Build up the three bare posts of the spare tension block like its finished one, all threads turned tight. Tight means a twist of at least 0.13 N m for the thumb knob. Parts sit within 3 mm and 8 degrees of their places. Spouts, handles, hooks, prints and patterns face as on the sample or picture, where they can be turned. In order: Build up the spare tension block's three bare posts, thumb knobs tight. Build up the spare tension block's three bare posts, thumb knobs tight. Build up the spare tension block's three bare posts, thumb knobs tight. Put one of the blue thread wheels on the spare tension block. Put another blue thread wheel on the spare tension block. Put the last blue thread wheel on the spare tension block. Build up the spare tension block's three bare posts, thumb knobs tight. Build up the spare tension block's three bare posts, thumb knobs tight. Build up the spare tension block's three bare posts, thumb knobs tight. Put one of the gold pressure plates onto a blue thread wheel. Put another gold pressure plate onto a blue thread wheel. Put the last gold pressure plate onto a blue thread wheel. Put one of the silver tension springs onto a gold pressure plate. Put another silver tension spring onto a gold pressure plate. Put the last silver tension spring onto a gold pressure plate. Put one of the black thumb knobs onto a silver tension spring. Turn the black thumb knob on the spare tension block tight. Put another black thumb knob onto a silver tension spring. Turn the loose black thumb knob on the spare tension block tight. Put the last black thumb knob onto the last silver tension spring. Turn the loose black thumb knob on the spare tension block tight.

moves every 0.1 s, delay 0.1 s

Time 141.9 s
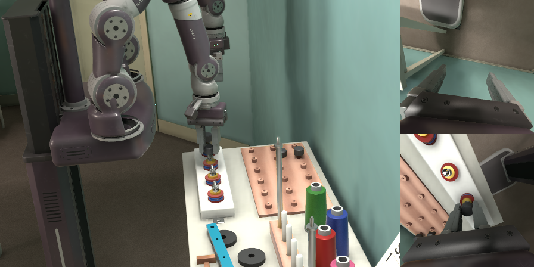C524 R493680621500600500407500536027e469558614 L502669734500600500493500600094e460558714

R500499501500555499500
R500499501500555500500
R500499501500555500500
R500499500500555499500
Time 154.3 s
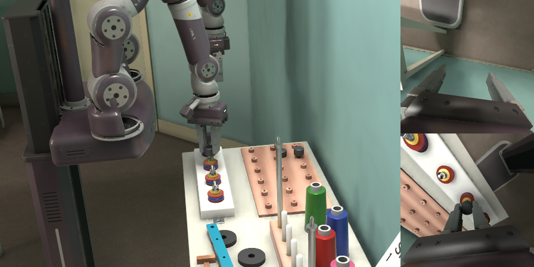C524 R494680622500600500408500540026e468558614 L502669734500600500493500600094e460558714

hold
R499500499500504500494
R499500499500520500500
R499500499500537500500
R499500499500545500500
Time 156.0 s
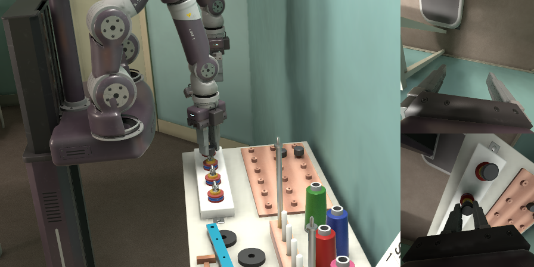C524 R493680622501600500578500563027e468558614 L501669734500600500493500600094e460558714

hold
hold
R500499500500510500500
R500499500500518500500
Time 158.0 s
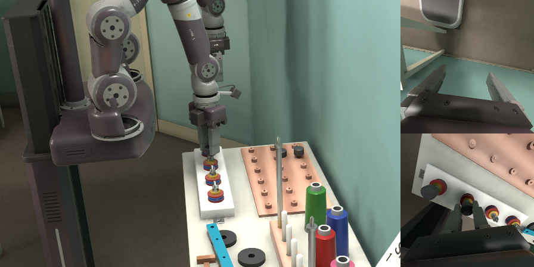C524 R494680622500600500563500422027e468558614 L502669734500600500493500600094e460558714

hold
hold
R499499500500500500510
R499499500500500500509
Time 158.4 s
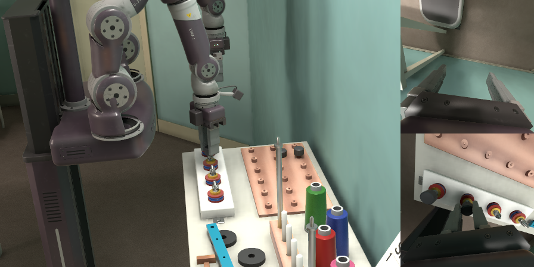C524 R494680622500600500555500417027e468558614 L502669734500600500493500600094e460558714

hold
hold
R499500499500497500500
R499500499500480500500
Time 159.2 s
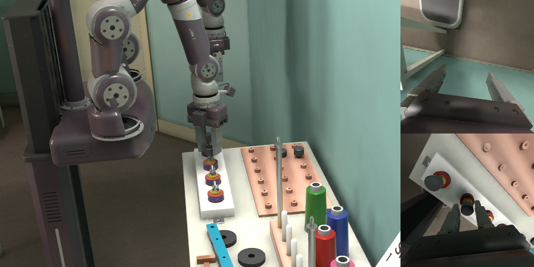C524 R494680622500600500588499453036e468558614 L502669734500600500493500600094e460558714

R499500499501451500500
R499500500501451500500
R499499500500451500500
R500499500500450500500
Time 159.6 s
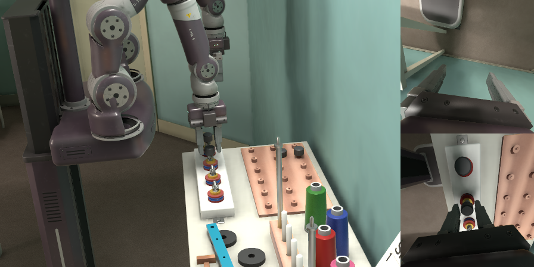C524 R493680622501600500597499525036e468558614 L502669734500600500493500600094e460558714

R500499499500450500500
R499499499500451500500
R499500499500454501500
R499500500500471501500
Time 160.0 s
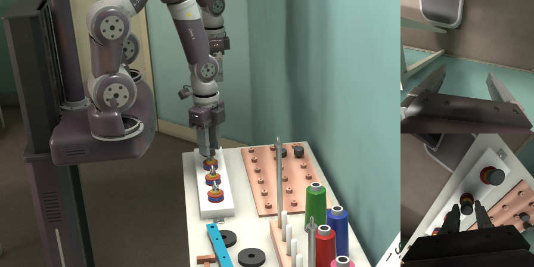C524 R494680622501600500553500585036e468558614 L502669734500600500493500600094e460558714

R499499500500490500500
hold
R499499499500501500485
hold
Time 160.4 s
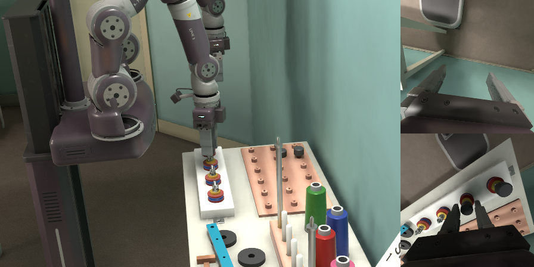C524 R493680622500600500530500596036e468558614 L502669734500600500493500600094e460558714

hold
R500500500
R500500500500501499500
R500500500500509499494
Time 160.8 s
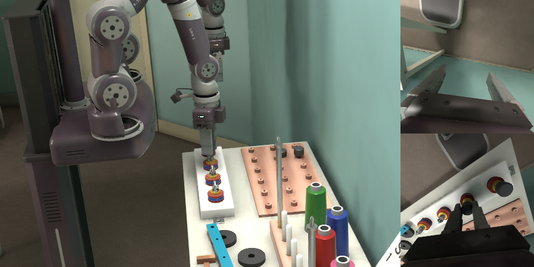C524 R493680621500600500530500595026e468558614 L502669734500600500493500600094e460558714

R500500500500517500500
R499500500500518500500
R499500501500514500500
R499500501500508500500
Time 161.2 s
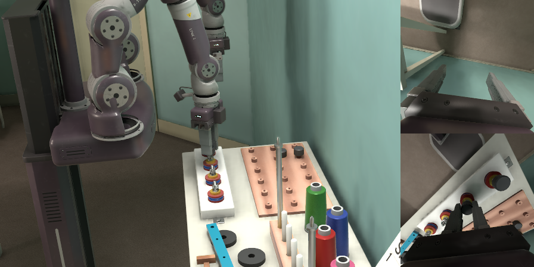C524 R494680621500600499547500588025e468558614 L502669734500600500493500600094e460558714

hold
hold
R500500500501502500515
hold
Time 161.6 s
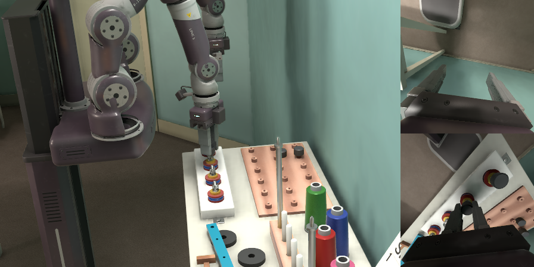C524 R493680621500600499552500585025e468558614 L502669734500600500493500600094e460558714

hold
hold
R499498500
R500490500500500500500
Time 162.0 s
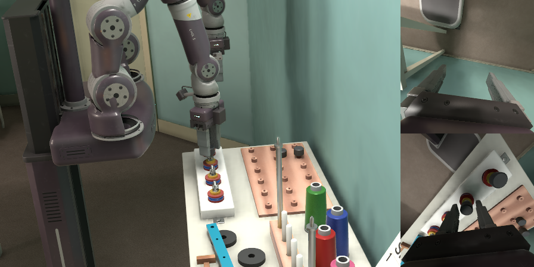C524 R494680622500600500553500585040e468559614 L502669734500600500493500600094e460558714

R503482501500497500500
R513483505500491500500
R525489509500485500500
R530496510500482500500
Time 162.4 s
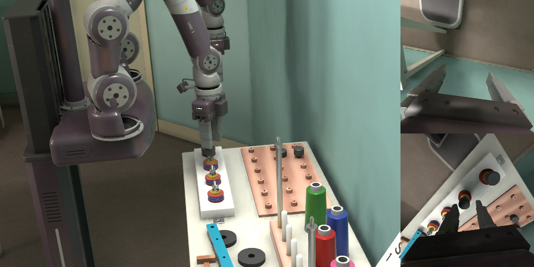C524 R496674623501600500548500588040e465556613 L501669734500600500493500600094e460558714

R530501510500481500500
R529504510500481500500
R529505510500482499500
R529506510500482499500
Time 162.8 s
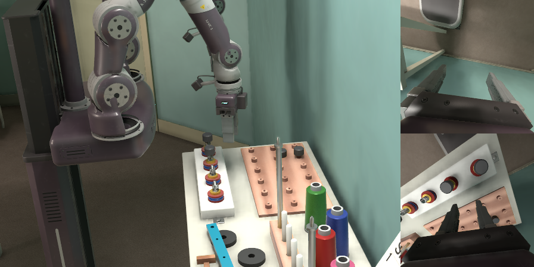C524 R510674628500600500522501598040e473559616 L502669734500600500493500600094e460558714

R530507510501482500500
R530508510501482500500
R529509510500482499500
R529510510500482499500
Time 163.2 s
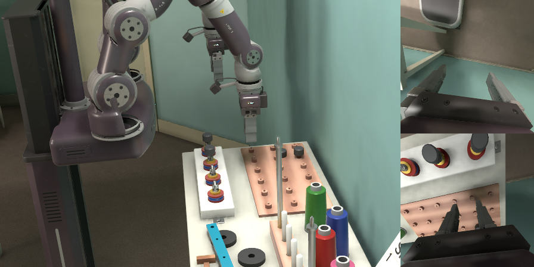C524 R523678633499600500495500600040e482566619 L502669734500600500493500600094e460558714

R529511510501482499500
R529514510501481499500
R529515510500482499500
R523515508500486499500
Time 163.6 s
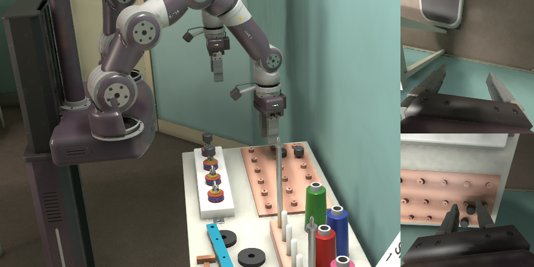C524 R536683638500600500467500594040e491574623 L502669734500600500493500600094e460558714

R515514505501490499500
R507508502
R502502500500499499500
hold
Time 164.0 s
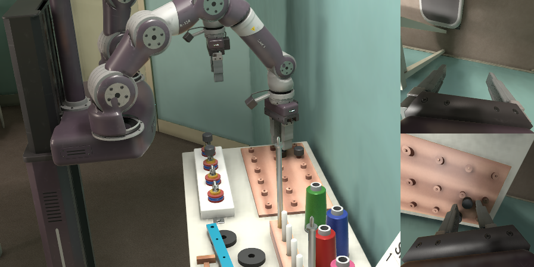C524 R543689641500600500452500588040e497582625 L502669735500600500493500600094e460558714

hold
R499508499 Le497504498
R498517499
R498516499
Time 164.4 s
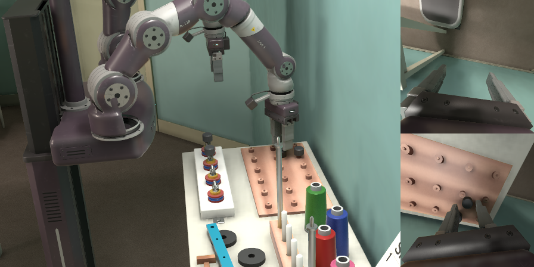C524 R543690641500600500452501588040e497583625 L502669735500600500493500600094e460559713

R500510500
R499506500
hold
hold
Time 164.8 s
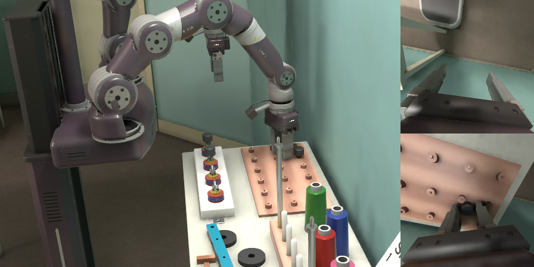C524 R543696641500600500452501588040e499587626 L502669735500600500493500600094e459559713

R499499499500500500481
hold
hold
hold
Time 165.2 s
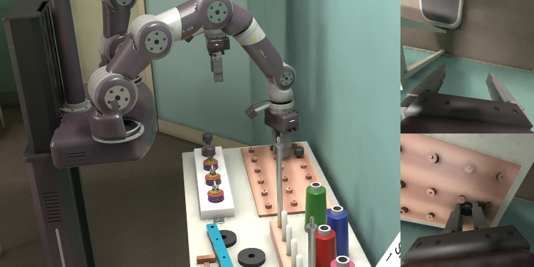C524 R543696641500600499452501588025e499587626 L502669735500600500493500600094e459559713

R499499499500500500495
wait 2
R498491499
R494483496500498500500
R483478487500494500500
R472478478500491500500
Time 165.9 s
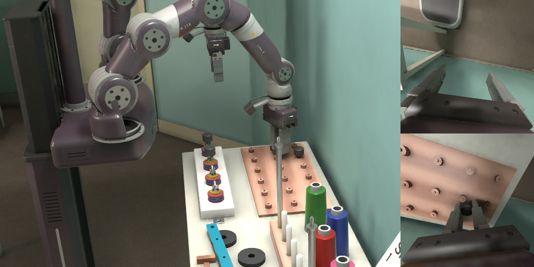C524 R541691640501600499450501587025e497584625 L502669735500600500493500600094e459559713

R466480474500489500500
R464483472500488501500
R464486471500488501500
R464487471500488501500
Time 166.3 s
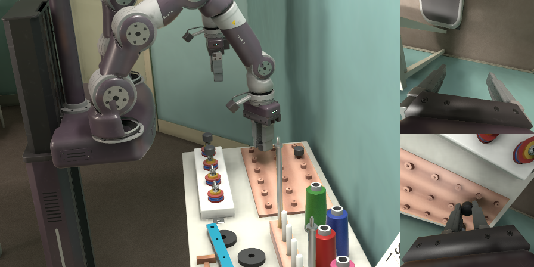C524 R527683628501600500436501577025e488572618 L501669734500600500493500600094e459559713

R463488472499488501500
R462489472499488501500
R462490471500488501500
R462492471500487501500
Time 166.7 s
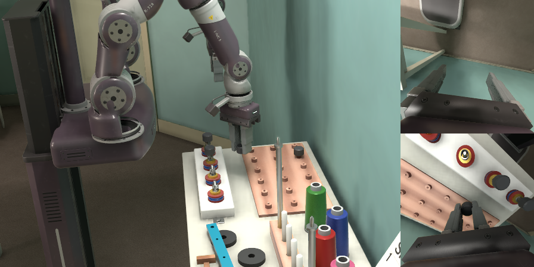C524 R512678615501600500424501565025e477563610 L502669734500600499493500600094e459559713

R463494471499487500500
R464496473499488500500
R472499479499491501500
R481502486499494501500
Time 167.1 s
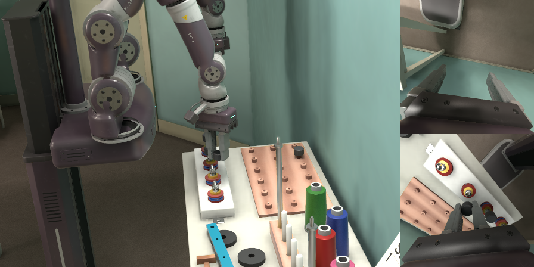C524 R498676603501600500413501550025e466558604 L502669734500600500493500600094e459559713

R490503492
R497501497500499500500
hold
hold
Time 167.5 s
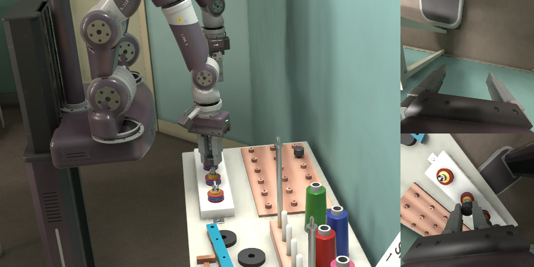C524 R494677600501600500411501546025e464557602 L502669734500600500493500600094e459559713

R499501500
R499503500
R500505500
R500507499
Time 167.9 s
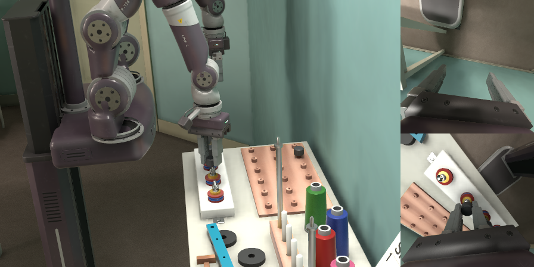C524 R494678600501600500411501546025e465558602 L502669734500600500493500600094e459559713

hold
R499501500
hold
hold
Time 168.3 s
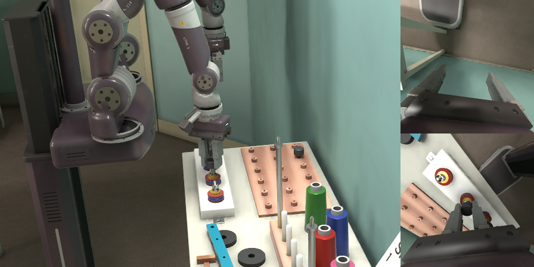C524 R495680600501600500411501546025e466559602 L502669734500600500493500600094e459559713

R499501500500522500500
R499501499500545500500
R499501499500553500500
R499501499500554500500
